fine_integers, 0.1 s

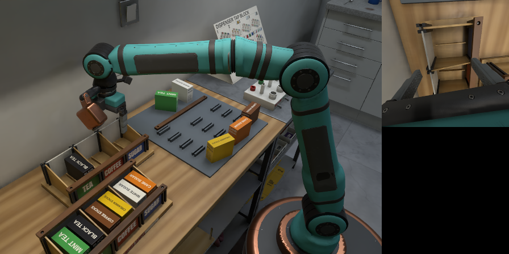R 721 407 145, 0 0 -100, -98 -20 0, 104. Camera 21 881 780, 48 -62 -62, -77 -64 5
72089,40687,14477,-24329,19862,-23,10378

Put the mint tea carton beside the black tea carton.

73547,32915,13931,-25099,18898,-17,10378
